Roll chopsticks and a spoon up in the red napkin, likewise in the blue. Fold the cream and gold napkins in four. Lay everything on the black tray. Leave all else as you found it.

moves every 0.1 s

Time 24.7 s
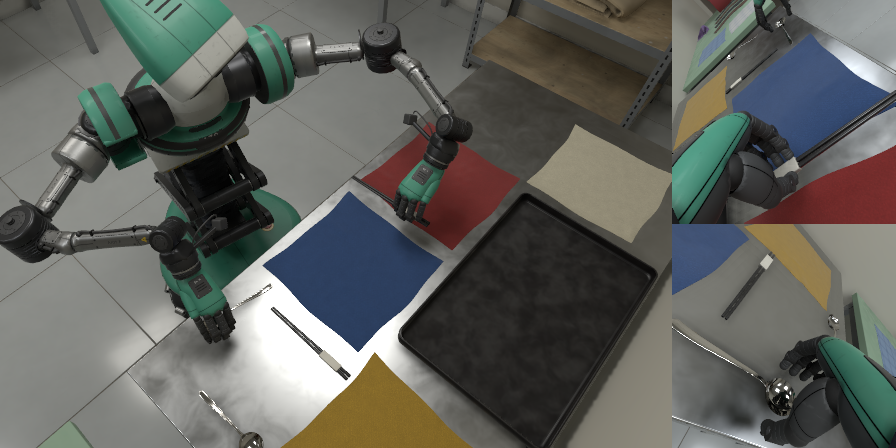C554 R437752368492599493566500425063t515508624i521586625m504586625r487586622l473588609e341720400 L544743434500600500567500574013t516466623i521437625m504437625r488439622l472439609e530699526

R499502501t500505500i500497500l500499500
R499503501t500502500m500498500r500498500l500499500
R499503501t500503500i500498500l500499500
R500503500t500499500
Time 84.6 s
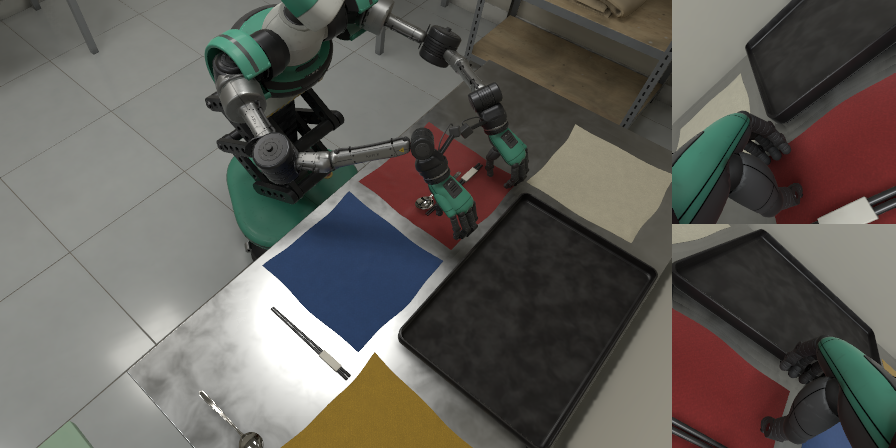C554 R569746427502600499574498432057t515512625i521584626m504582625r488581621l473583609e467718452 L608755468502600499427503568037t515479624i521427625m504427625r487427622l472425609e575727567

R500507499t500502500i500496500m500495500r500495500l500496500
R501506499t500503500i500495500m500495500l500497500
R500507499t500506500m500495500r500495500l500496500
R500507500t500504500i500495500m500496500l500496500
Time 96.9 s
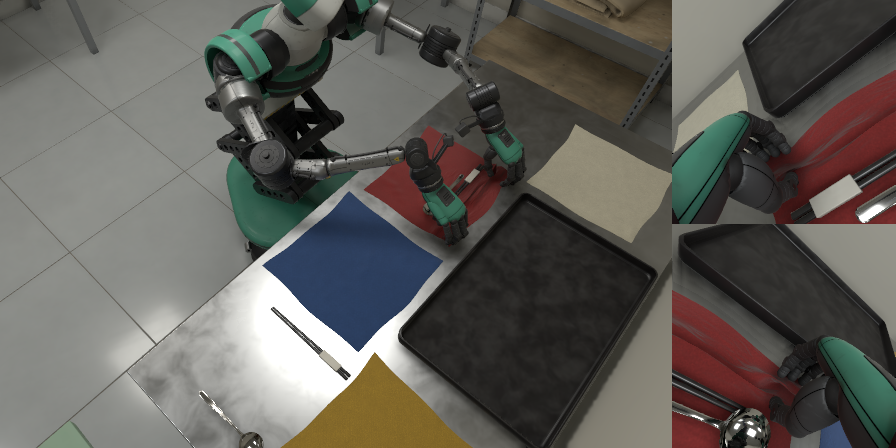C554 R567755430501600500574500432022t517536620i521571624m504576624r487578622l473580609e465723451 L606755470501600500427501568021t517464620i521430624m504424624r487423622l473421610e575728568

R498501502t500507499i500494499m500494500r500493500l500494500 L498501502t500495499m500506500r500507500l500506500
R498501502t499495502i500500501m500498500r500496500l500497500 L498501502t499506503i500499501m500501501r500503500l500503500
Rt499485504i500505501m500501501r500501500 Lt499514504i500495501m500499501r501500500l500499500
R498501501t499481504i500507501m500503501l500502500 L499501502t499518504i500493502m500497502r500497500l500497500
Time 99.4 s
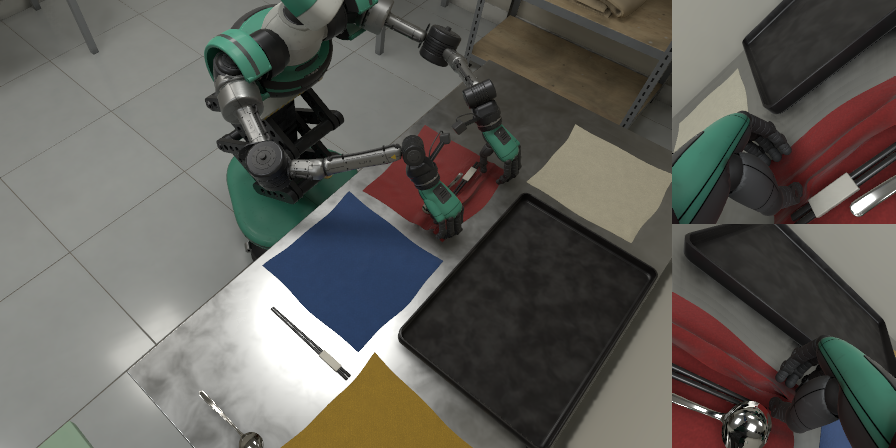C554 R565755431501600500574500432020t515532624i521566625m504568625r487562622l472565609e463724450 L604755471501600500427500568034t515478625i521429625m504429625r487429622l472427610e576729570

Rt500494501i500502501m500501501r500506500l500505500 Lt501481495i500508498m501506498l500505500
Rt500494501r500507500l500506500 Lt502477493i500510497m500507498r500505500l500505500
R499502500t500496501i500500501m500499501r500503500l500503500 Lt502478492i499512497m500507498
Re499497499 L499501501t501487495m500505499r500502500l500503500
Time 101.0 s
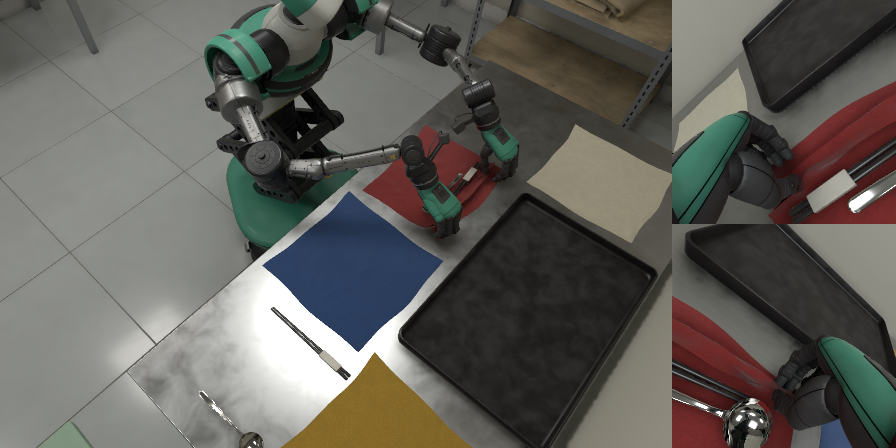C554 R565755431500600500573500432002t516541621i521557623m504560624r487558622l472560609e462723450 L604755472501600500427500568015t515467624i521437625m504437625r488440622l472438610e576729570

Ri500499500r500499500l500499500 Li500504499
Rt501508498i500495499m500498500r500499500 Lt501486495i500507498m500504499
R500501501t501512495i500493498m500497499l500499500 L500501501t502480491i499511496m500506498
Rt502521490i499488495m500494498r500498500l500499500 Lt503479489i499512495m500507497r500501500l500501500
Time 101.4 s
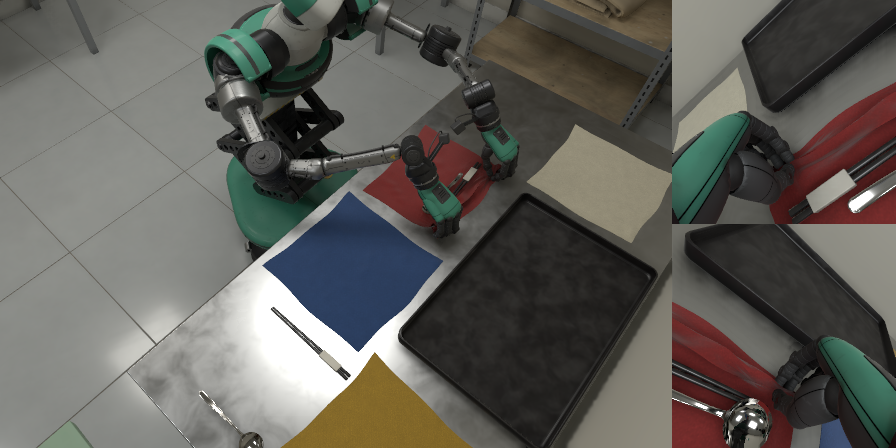C554 R565755431501600500573500432001t516542621i521557624m504559624r487557622l472559609e462723450 L604755472501600500427500568000t516456620i521442624m504441623r488441622l473439610e576729570

Rm500494498l500498500 L500501500t503479489i499513495m500506498
Rt502521490i499487495m500494498 L500501500i500514495r500502500l500501500
R500501500t503523489i499485495m500493498r500499500 Lt503479489m500506498l500501500
Rt503524488i500484494r500499500l501499500 Lt503478489i500516494r500502500l500502500
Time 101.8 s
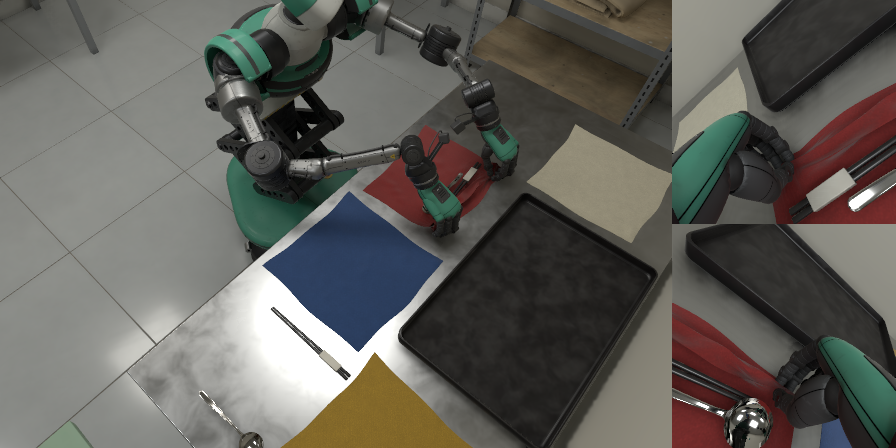C554 R565755432501600500573500432000t516543621i520557624m504558624r487555622l472557609e462723450 L604755472501600500427500568000t516454620i521441624m504444623r488443622l472441610e576729570

Ri500483493m501492497r500498500l501498500 Lm501505498
Rt503525487i499482493m501492497r500498500l500498500 Li498517494m501505499r500502500l500502500
Rr500498500l500498500 Lt502479489
Rt503526487m500492497 L500502500t502478488i498518493l500502500
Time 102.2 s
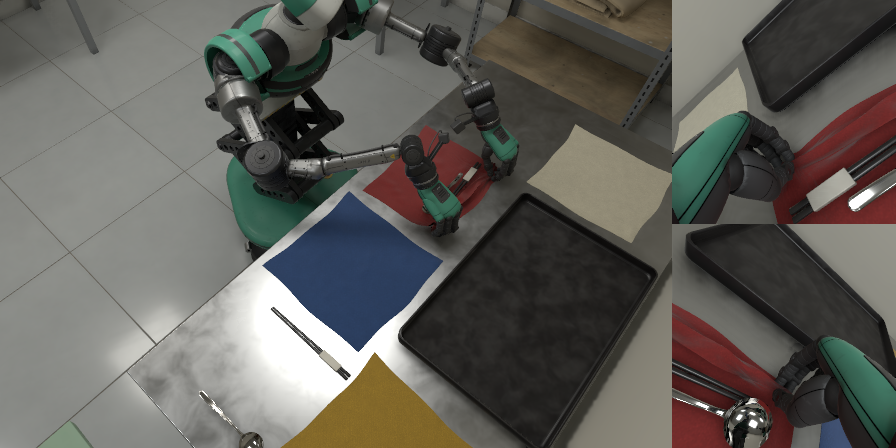C554 R565755432501600500573500432000t516543622i519557625m505557624r487553622l472555609e462723450 L604755472501600500427501568000t517454621i521440625m504446623r488445622l472443610e576729570

Rm500492497r500499500l500499500 Li499519493m500505498r500501500
Rt504527486i501481492r500499500l500499500 Lt503477488r500501500
Rm500491496
Rr500499500 Lm501506498r500501500l500501500
Lt502476487i498520492r500501500
Rl500499500 Lr500501500
Lr500501500l500501500
hold
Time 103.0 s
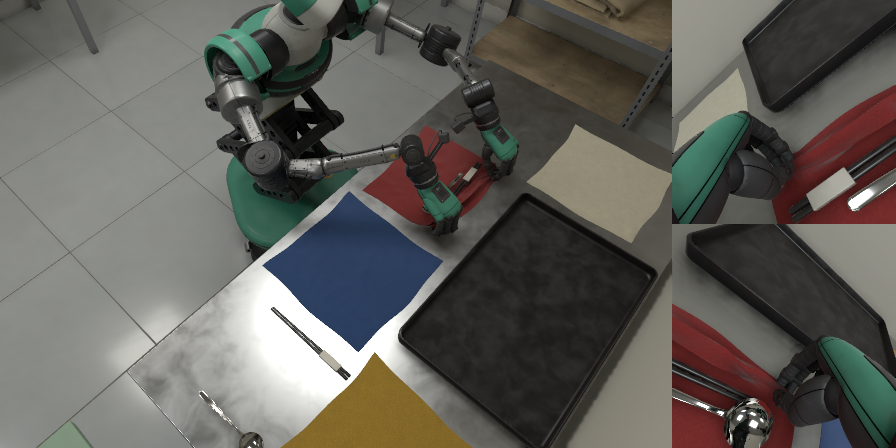C554 R565755432501600500573499432000t515543622i518557625m503556625r487551622l472553609e462723450 L604755472501600500427501568000t516453621i520440625m504446624r488448622l472446610e576729571

hold
R500500500 L500501500
R499497500 L500498501
R499495500 L499495501
R499493501 L499493502m500507497
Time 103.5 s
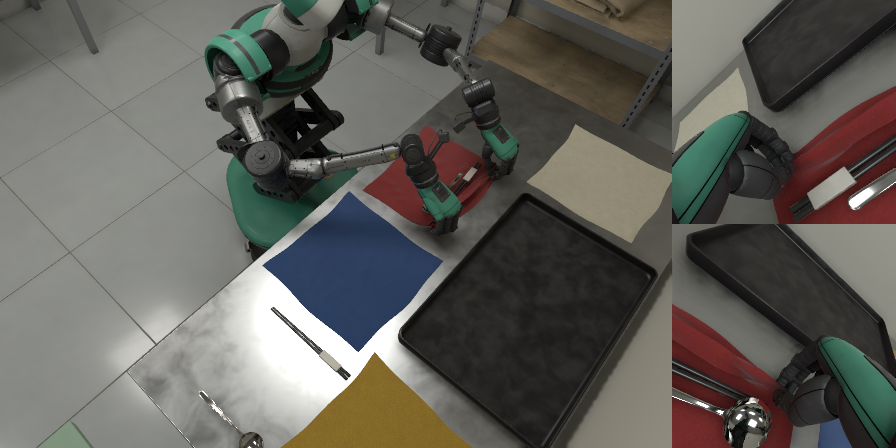C554 R565754432500600500573500432000t515543622i518557625m503555624r487551622l472553609e462723450 L604754472500600500427500568000t516453621i520440626m504446624r488448622l472446610e576729571

R498491502499500499500 L498491503499500499500
R496491503498500498500 L497491504498500498500
R495491503496500496500 L496491505496500496500
R494492504494500494500 L495492506495500494500
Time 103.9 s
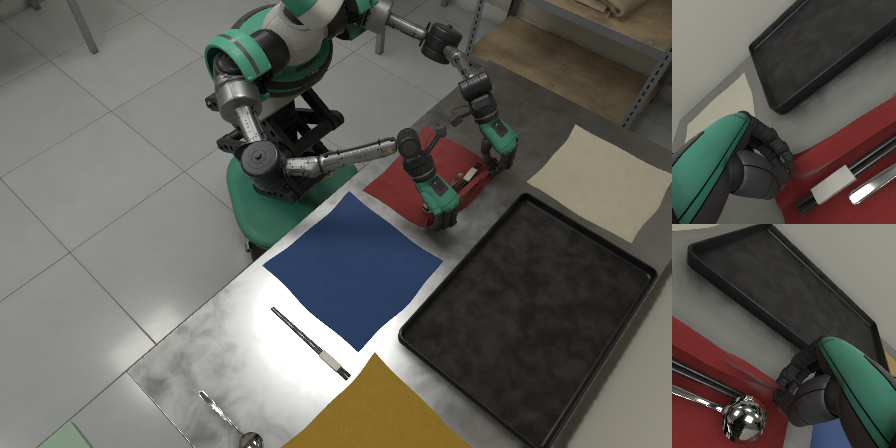C554 R563750433504600497573495432000t515543622i518557625m503555624r487551622l472553609e460722449 L602750473504600497427505568000t516453621i520440626m504446624r488448622l472446610e577729573

R493492505494500493500 L494493507494500493500t503475486
R492493506494500493500 L494494507493500493500
R491495505494500494500 L494495508493500493500e505503517
R491498506494500494500 L494497508494500494500r500501500
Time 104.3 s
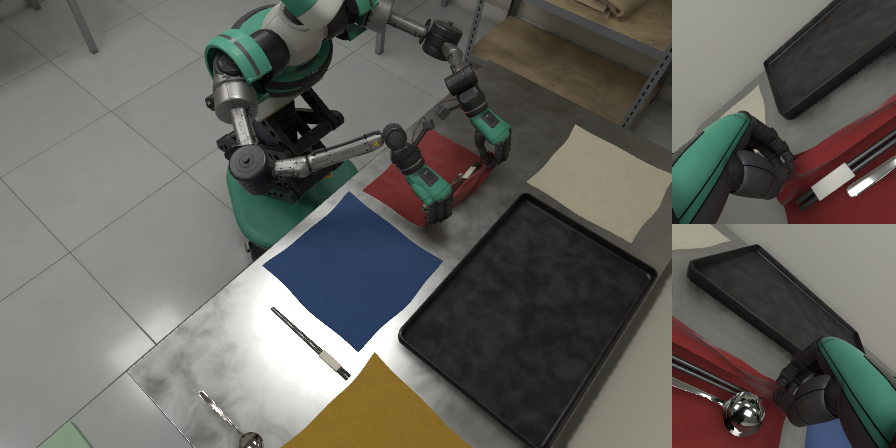C554 R561747435514598488572481434000t515543622i518557625m503555624r487551622l472553609e453724447 L600748476514598487428519567000t516453621i520440626m504446624r488448622l472446610e579731580

R491499506494501494500 L494498508494499494500i500521491
R491498506494501494500e484501497 L493498509494499494500i500521492
R490499508493500493500 L491498510494500493500
R490499509493500493500 L491499510494500493500l500501500
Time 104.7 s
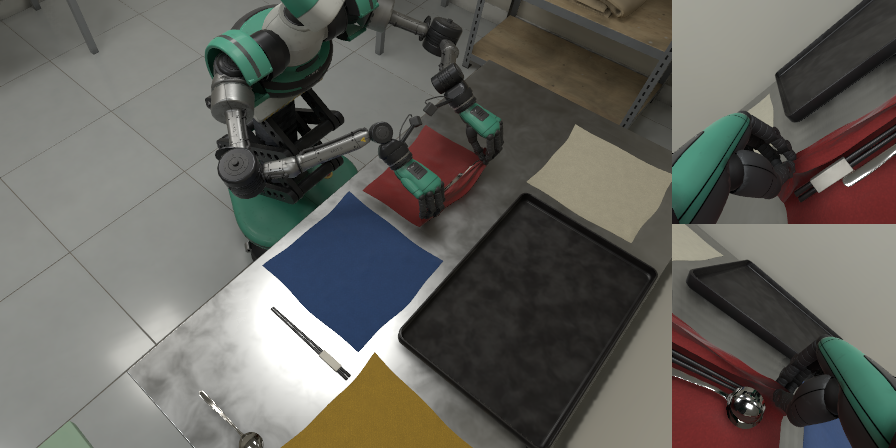C554 R558746437522595480570470435000t515543622i518557625m503555624r487551622l472553609e446725446 L598747478523595479430531565000t518453621i524440626m504447623r488449622l472446610e580734587

R493500506496500496500t504527486 L494500507496500496500i496521491
R497500502 Lm501506497
R499500499500500500500
Li498522491
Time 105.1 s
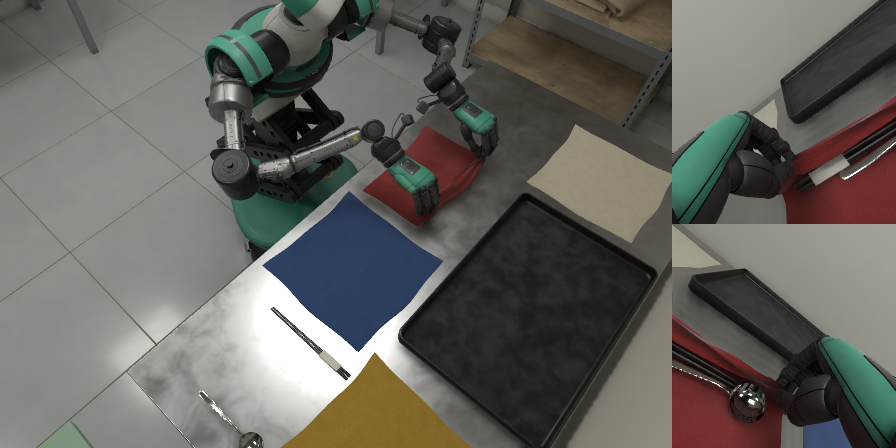C554 R556746439528593475568463437000t515543622i518557625m503555624r487551622l472553609e443726446 L595747480527593475432537563000t517452621i521440626m504447623r488449622l472447610e580735590

hold
hold
Lr500501500
hold
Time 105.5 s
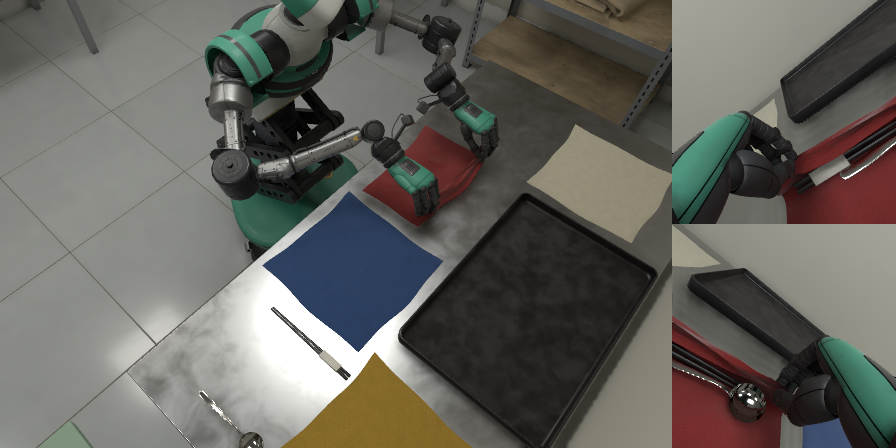C554 R556746439527593475568463437000t515543622i518557625m503556624r487551622l472553609e443726446 L596747480527593475432537563000t518452621i525441626m505447624r488449622l472447610e580735589

R500500500 L500500500500500499500
hold
hold
hold
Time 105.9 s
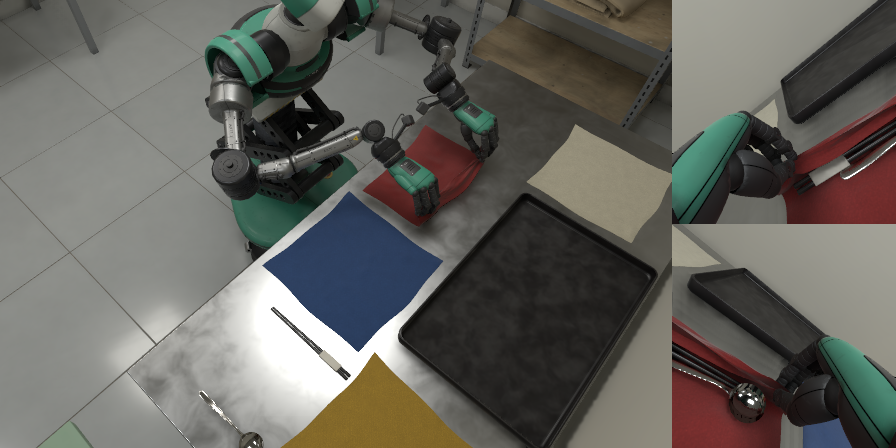C554 R556746439527593475568463437000t515543622i518557625m503556624r487551622l472553609e443726446 L596747480528593475432538563000t518452621i525441626m505447624r488450622l472447610e580735589

hold
R496501503497500497500 L497501504497500497500
R492503506494500493500 L493502508494499494500
R491503507493500493500 L492503509493499493500
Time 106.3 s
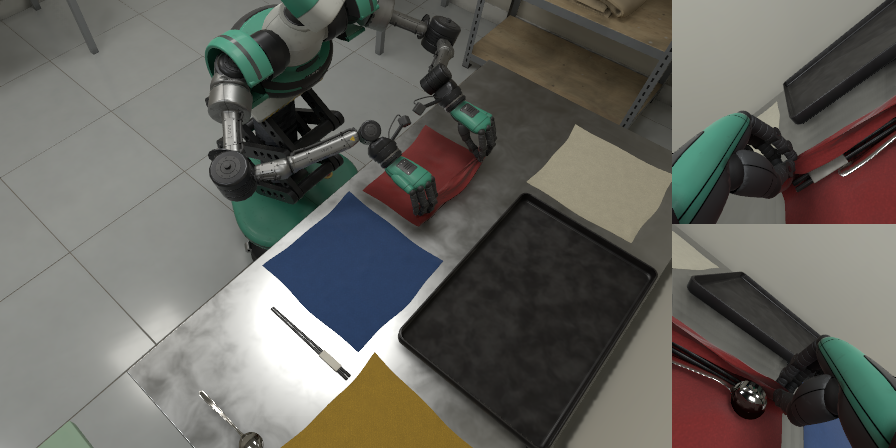C554 R554747440532590471566457439000t515543622i518557625m503556624r487551622l472553609e440727446 L594747482532590471434543561000t518452621i525441626m505447624r488450622l472447610e579736592

R491503506494500494500r500499500 L493502508494500494500
R493503506495500495500 L495503507496500495500
R494503505496500496500 L495504506497500496500
R494503504498501497500 L496503506497500497500
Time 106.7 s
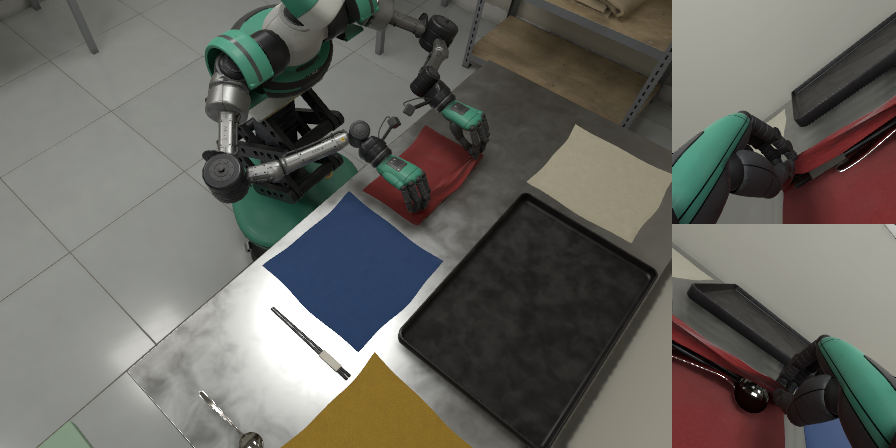C554 R552748443539585464563447443000t515543622i518557625m503556624r487550622l472553609e436730446 L592748484539585465438553558000t518452621i525441626m505447624r488450622l472447610e579739597

R495503503 L497502505
R496502503499500500500t504527486 L497502504
R496502502499500500500 L498502503t501476487i495521491
R497502501t503520491i502484494m501494497r500502500l500502500 L499501503t500484492i495517493m500504498r500498500l500499500
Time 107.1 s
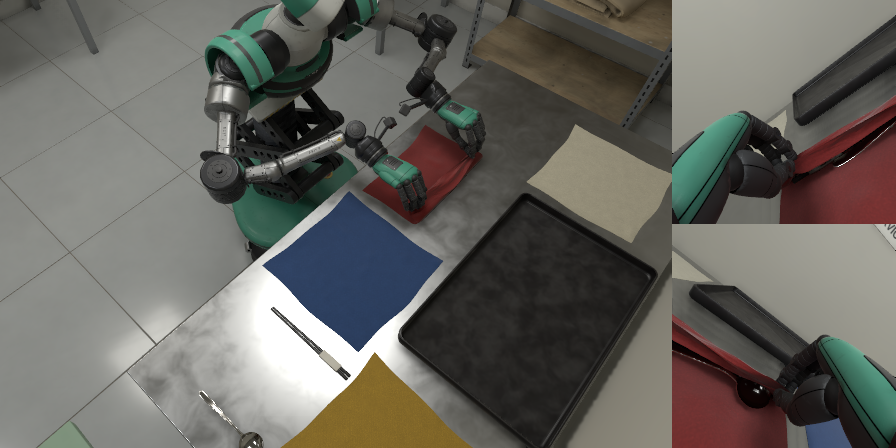C554 R550749444540584463562445443000t515543622i518557625m503556625r487550622l472553609e435731446 L590749486540584463439554557000t518452621i524441626m505447624r488450622l472447610e578740599

R497501500t501504498i502494498m501500499r500506500l500506500 L499500502t498500500i497508497m499499500r500494500l500495500e501497502
R498499500t500492502i502502500m501504501r500508500l500507500 L500500502t498513503i499500499m499493501r500492500l501493500e501497502
R498499501t498491502i500502500m500503501r500507500l500506500 L500499502t497513503i499502499m500494502l500494500e501498501
R499499502t498486502i500507500m500506501r500508500l500508500 L499499502t497518503i499496500m500491502r500492500l500494500
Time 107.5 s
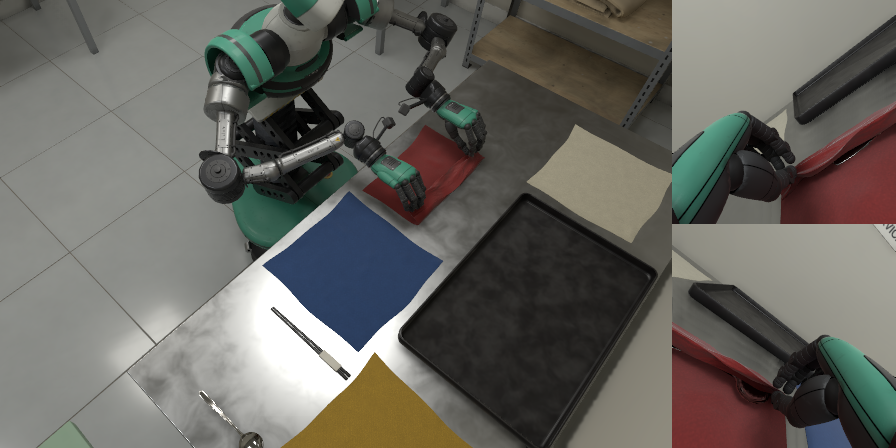C554 R549749444540584463562445443006t516538624i521558625m504559625r487558622l472560609e434731446 L590749486540584463439554557004t516461624i521442625m504442625r488442621l472441610e579739599

R499498502t499494501i500503500m500502500r500504500l500504500 L498498501t499507501i500498500m500497500r500497500
R499497501t500494500i500506500m500506500r500506500l500507500 Lt500507500i500493500m500494500r500493500l500493500
R499497500 L499497500i500495500
hold
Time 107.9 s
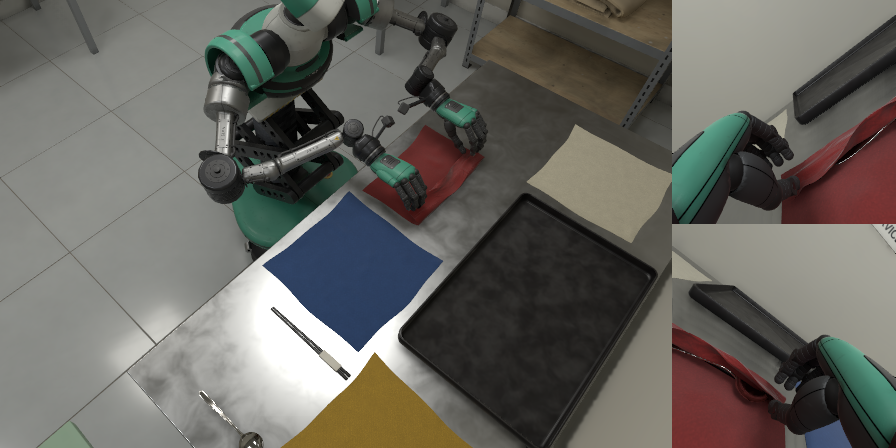C554 R549748445540584463562445443021t515529624i521565625m504565625r487565622l472568609e434731446 L589749487540584464438554557021t515471624i521436625m504435625r488435621l472433610e579739599

Lt500501500r500499500
hold
hold
hold
R498499501t500498500i500502500m500502500r500503500l500502500 L499499502t500502500i500498500m500498500r500498500l500497500
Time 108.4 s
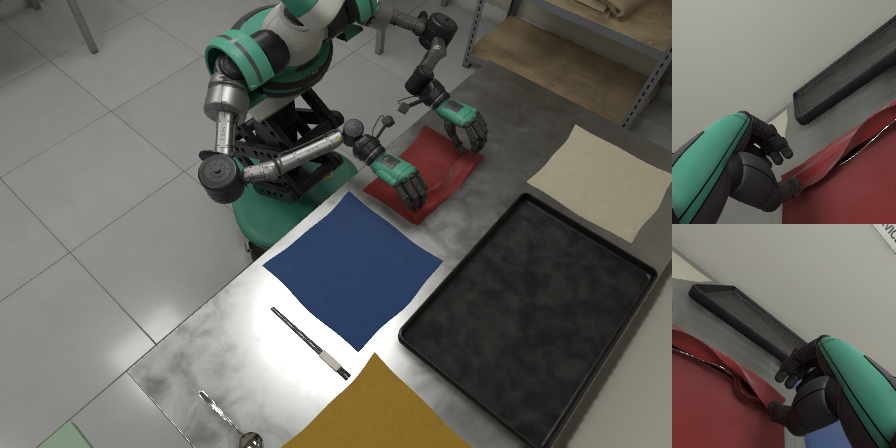C554 R549748445540584463562445443023t515528624i521566625m504566626r487566622l472569609e434730446 L589749487540584463439554557023t515473624i521434625m504434626r488434622l472432610e579739599

R496499502501500501500t500497500i500503500m500503500 L497499504
R494498503t500496500i500504500m500504500r500504500l500504500 L496498505501500501500t500504500i500496500m500496500r500496500l500496500
R494497504501500502500m500502500l500502500 L496497506502500502500t500502500i500498500m500498500r500498500l500498500
R494497504502500502500t500496500i500504500m500504500r500504500l500504500e497493499 L496496506502500502500t500504500i500495500m500496500r500495500l500496500
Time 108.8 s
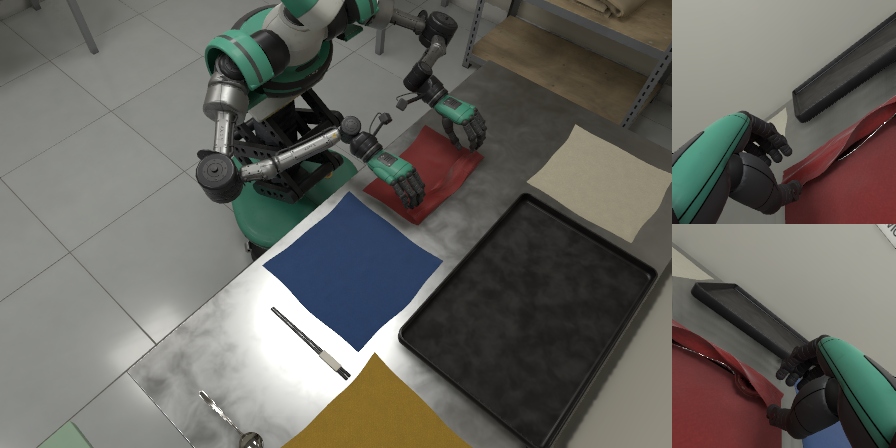C554 R547748446538585464563448442031t515524624i521570625m504570626r487570622l472572609e433730446 L588748489538585465438552558030t515476624i521431625m504430626r488430622l472428610e579739600

R494496504503500503500i500502500m500502500r500502500 L495496506502500502500t500502500i500498500m500498500r500498500l500498500
R493495505503500503500t500495500i500504500m500505500r500505500l501505500 L495496507503500503500t500505500i500495500m500495500r500495500l501495500
R493495506503500503500t501498500i500502500m500502500r500502500l501502500 L495496507504500503500t500502500i500499500m500498500r500499500l501498500
R494495507504500504500t501496500i500504500m500504500r500504500l500504500 L494495507504500504500t500505500i500496500m500495500r500496500l500495500
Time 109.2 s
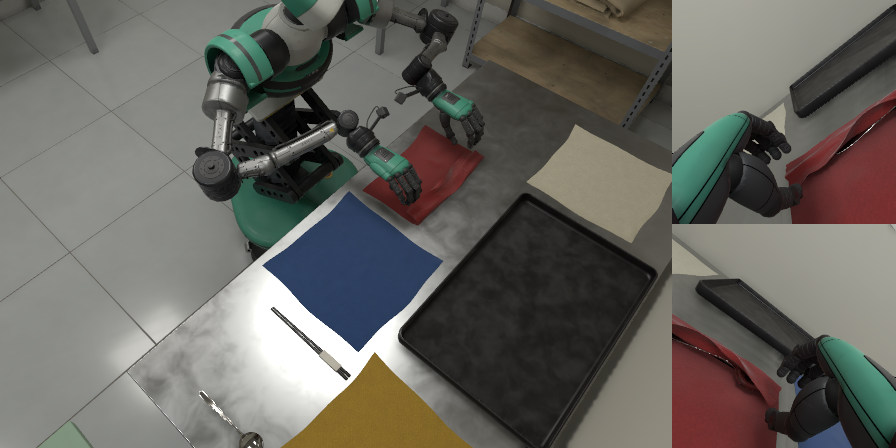C554 R544746448534588468565453440039t515520624i521574625m504574626r487575622l473577609e432727446 L585746492535588469435547560038t514480624i521427625m504426626r488426622l473424610e579737601

R494494507505500505500t500498500m500502500r500502500l500502500 L493494507505500505500t501502500i500498500m500499500r500499500l500499500
R493492508505500506500t500496500i500504500m500504500r500504500l500504500 L491492507506500506500t501505500i500495500m500496500r500495500l500496499
R492491510506500507500i500502500m500502500r500502500l500502500 L489491507507500507500t500502500i500498500m500499500r500498500l500499499
R492490511508500509500t500496500i500504500m500504500r500504500l500504500 L489491507508500508500t500504500i500496500m500496500r500496500l500496500
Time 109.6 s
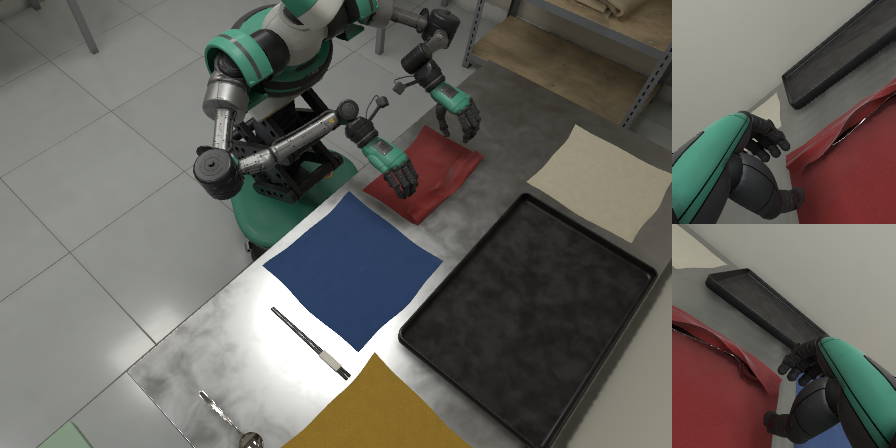C554 R540743452526594476569465436047t515516624i521578625m504578626r487578622l472580609e433725445 L581743495526594477431534564046t515484624i521422625m504423626r487422622l472420609e580735598

R492490510508500509500 L490491507508500508500t500503500r500497500
R495494506505500506500 L494494505505500505500
L497497501
hold
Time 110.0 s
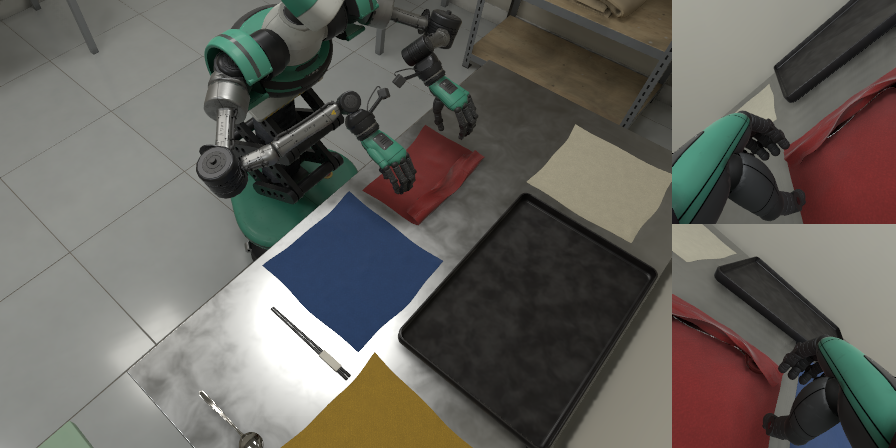C554 R538741455519597482571474434052t515514624i521580625m504581626r487581622l472583609e436723445 L578741497520596483429526566051t515486624i521420625m504420626r487419622l472417609e581733595

R500499500
hold
L500500501
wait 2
R499499500
hold
R500499501
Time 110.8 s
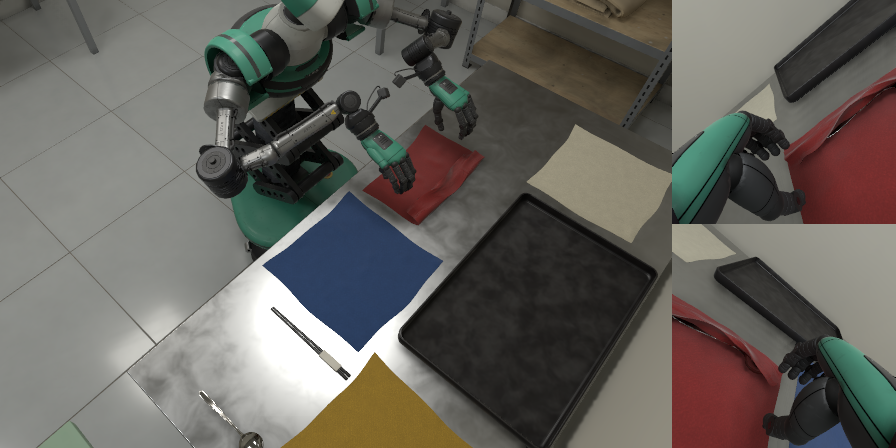C554 R538741455519597482571474434052t515514624i521580625m504581626r487581622l472583609e436723445 L578741497520596483429526566051t515486624i521420625m504420626r487419622l472418609e581733595

hold
R497501502502500501500t500501500i500498500m500498500r500498500l500498500 L496501503502500502500t500499500i500502500m500501500r500502500l500501500
R492503506504500504500 L489503508504500505500
R488504509506500506500t500502500i500499500m500499499r500497500l500497500 L484504512506500506500t500498500i500501500r500503500l500503500e501497500
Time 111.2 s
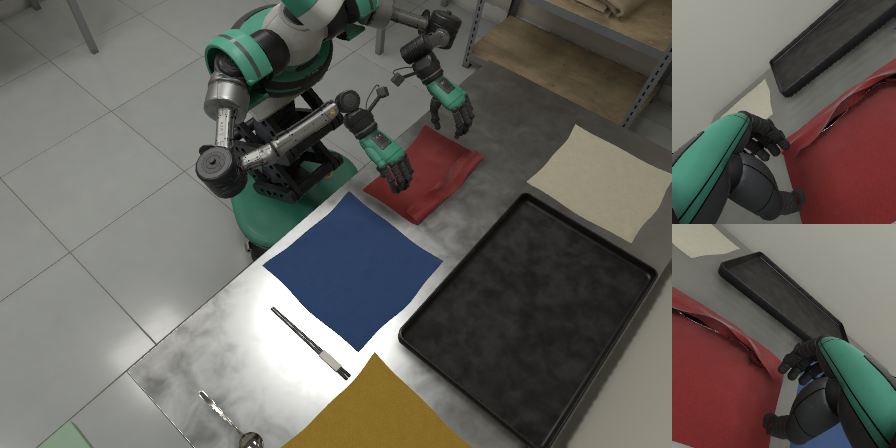C554 R536742457515598486572480433049t515515624i521579625m504579626r487579622l472581609e435723445 L575742499515598486428521566049t515486624i521421625m504421626r487421622l472418609e581733595

R488505510506500507500t500508500i500497500m500498500 L484505513506500506500t500492499i500503499m500503499e501497499
R489506510506500507500t500502500i500498500m500497500r500498500l500497500 L485506512506500506500t500498500i500502500r500502500l500501500
R490506509505499506500t500506500i500496500m500498500r500498500 L486507511506500506500t500495500i500503500r500502500l500502500
R491505507505500505500t501514497i500491499m500495499r500496500l500497500e497497499 L488506509505500505500t501487498i500508499m500504499r500504500l500504500
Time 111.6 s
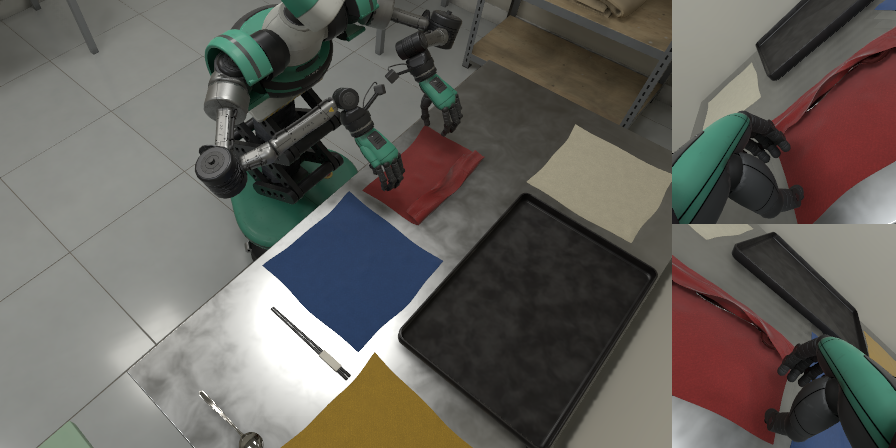C554 R531744461506600494573492433040t515521624i521575625m504576625r487577622l472578609e435723445 L569745504507600495427509567041t515480624i521425625m504424625r487423622l472421609e581733595

R492506507504500504500t500499500i500499500m500499500 L489506508504501504500t500498500i500503500m500503500
R493506506503500503500t500506499i500496500m500496500r500496500l500496500 L492506507503501504500t500494499i500504500r500504500l500504500
R495507504502500503500t499496501i500500501m500499500 L494506505502500503500t499504501i500500501r500502500l500501500
R496507503t500504500i500497500 L496507504t500498500i500501500l500501500
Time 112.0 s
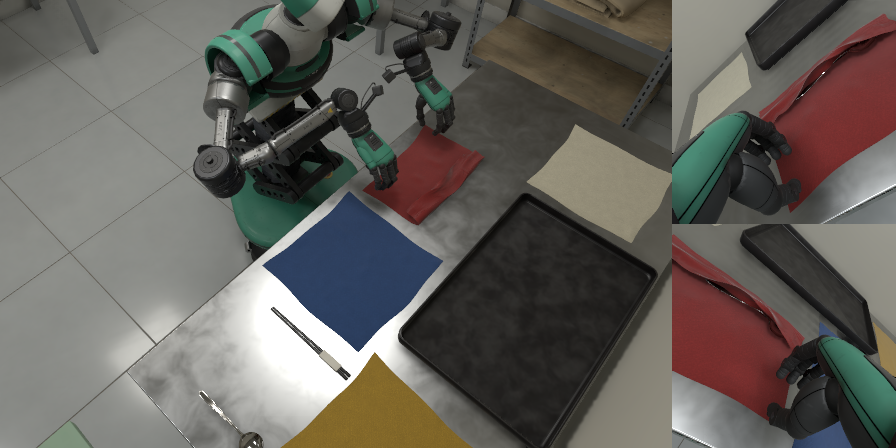C554 R528747463501600498573498432032t515525624i521571626m504573625r487572622l472574609e434722445 L565748507502600498427503568033t515475624i521429625m504426625r488428622l472425609e580734595

R497507502501500501500t500496501i500501500m500499500 L497507503501500501500t501489498i500506499m500503500
R498507502i500501500 L498507502t500502500i500499500m500502500
R498508502i500501500 L498507501i500498500
R498508502t500499500 L498508501
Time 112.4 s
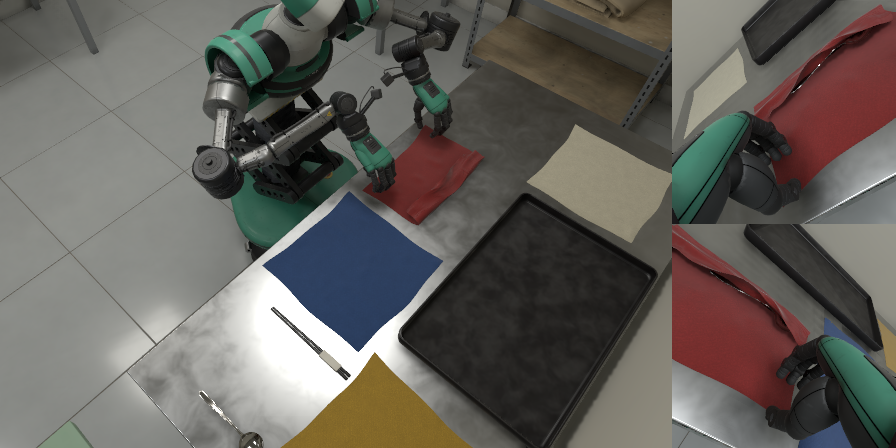C554 R527751464501600499573499432035t515522624i521572625m504572625r487572622l472574609e433724445 L564751508501600499427502568032t515476624i521429625m504428625r488428622l472425609e580736596

R499508501 L498508501t500504501
R499508501 L499508501501500500500
R499508501 L499508501
R500506501 L500506501
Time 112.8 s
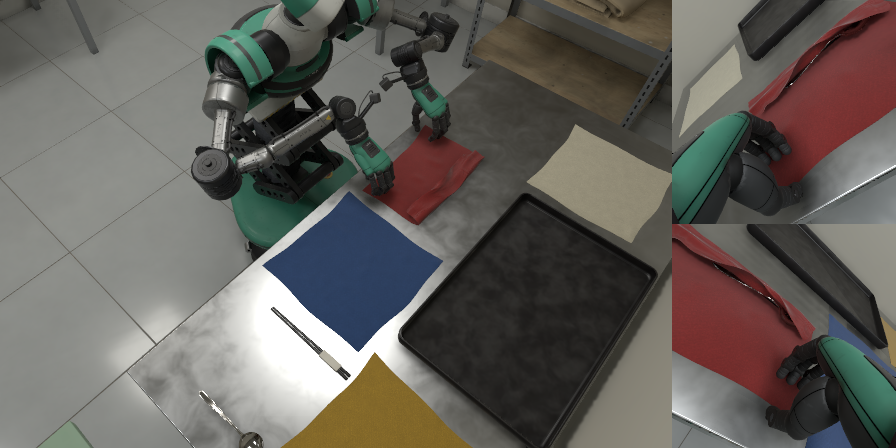C554 R527754464501600499573499432034t515522624i521572625m504572625r487572622l472574609e432725445 L564755508501600500427501568035t515478624i521429625m504428625r488428622l472425609e580737597

R500503500 L500503500
hold
hold
Rt500502500i500498500m500498500r500498500l500498500 Lt500498500i500502501m500502501r500502500l500502500
R501501499t501505500i500497500m500499500r500496500l500496500 Lt500495499i500501500m500501500r500505500l500505500
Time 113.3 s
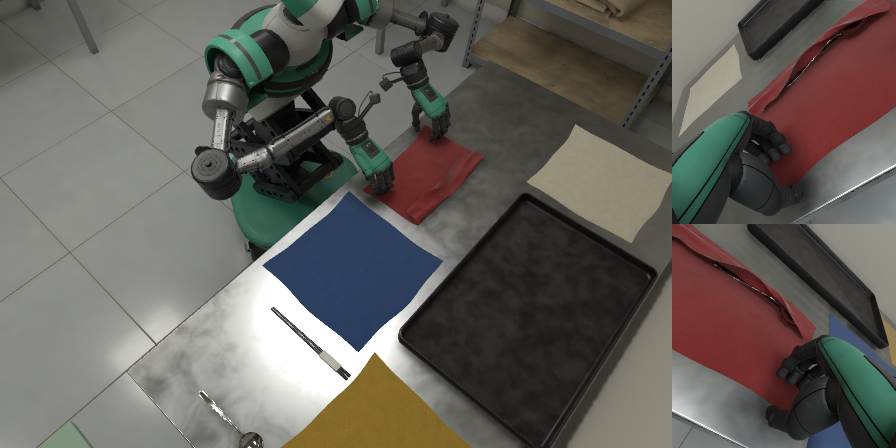C554 R527754464501600499573499432034t515523624i521571625m504571625r487571622l472573609e432725445 L564755508501600500427501568034t515478624i521429625m504429625r488428622l472426609e579737597

Rt501516496i499491498m500496499 L501502499t501483496i500507498m500503499r500504500
R501501499t503528491i499485496m500493498 Lt502471491i500513496m500507497r500504500l500505500
R501501499500500500500t503529489i499484495m500491497r500496500l500496500 L501501499t503469488i499516495m500508497r500503500
Rt501514495i500492498m500494499r500495500l500495500 Lt502481492i499512497m500507499r500503500l500503500
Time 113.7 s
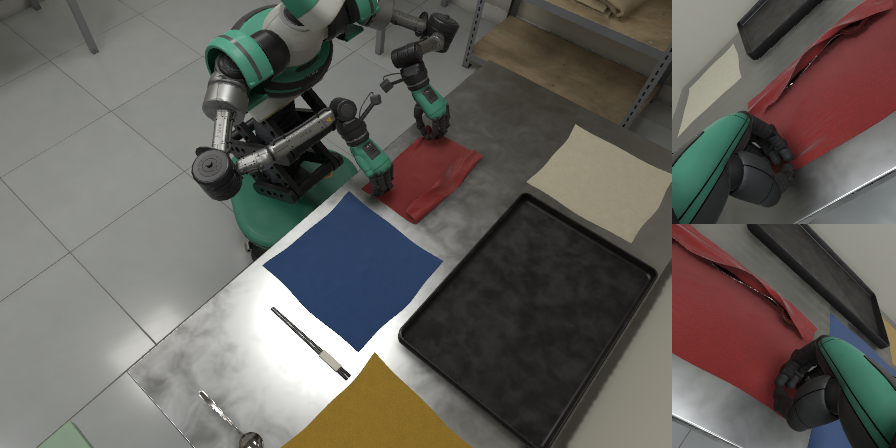C554 R527755464501600499573499432000t517547617i520557622m504564623r487567622l472569609e432725445 L564756508501600500427501568001t517453618i521440622m504436623r488433622l472432609e579737597

R500499500t498481507i501508503m500502502r500499500l500499500 L500499500t501490496m500505500r500504500l500503500
Rt498485506i501505502r500497500l500497500 L501499500t502490496i500511497m500504500r500504500l500504500
R501499499t499496503i500500501m500501501r500496500l500496500 L501500499t501491497m500504500r500505500l501504500
Rt500497502i500499501m500497501r500497500l501497500 L501500499i500512497r500504500l501504500
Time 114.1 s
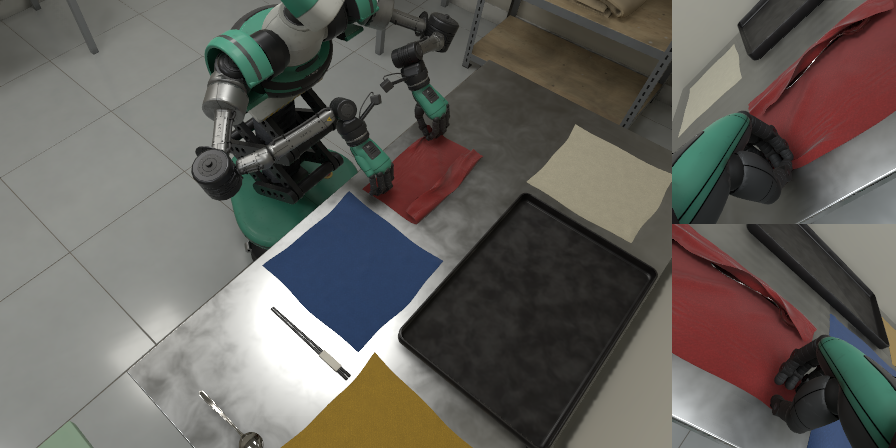C554 R527755464501600499573499432012t515536623i521562624m504565625r487563622l472564609e432725445 L564755508501600500427501568000t517451618i521439624m504441623r488438622l472436609e579737597

R501500499 Lt501492497m500503500r500504500l500504500
Rt501506498i500497499m500498499r500497500l500497500 L501500499t501494498i499510497
Rt502519493i500490497m500496498r500496500 Lt501497500i499507498r500503500l500503500
Rl500497500 Lt500501501i500505499m500501500
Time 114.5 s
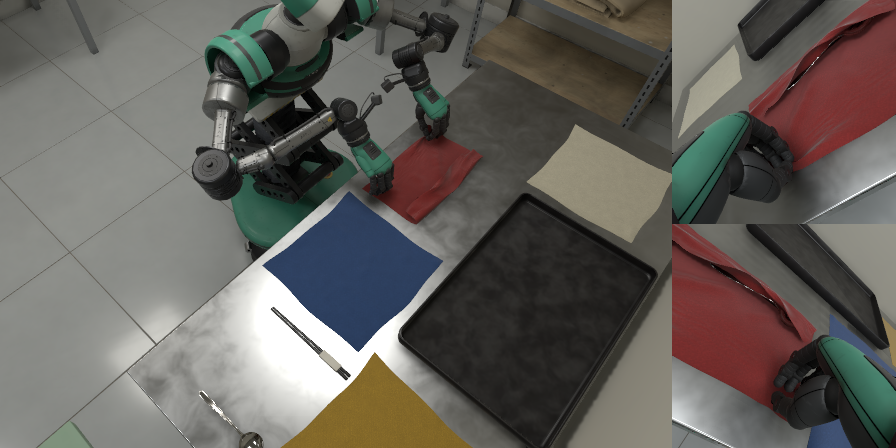C554 R527755464501600499573499432000t516543621i521557624m504561624r487559622l472561609e432725445 L565755507501600500427501568000t516452619i521441624m504442624r488443622l472441610e579737597

Rt499489503i500504501m500500501r500503500l500503500 Lt500504502i500503499m500500501
Ri500505502 Lt500505503i500502500r500501500l500501500
Ri500505502 Lt500506503i500500501r500501500
Ri500504502m500501501 Lt500505502i500499501l500501500
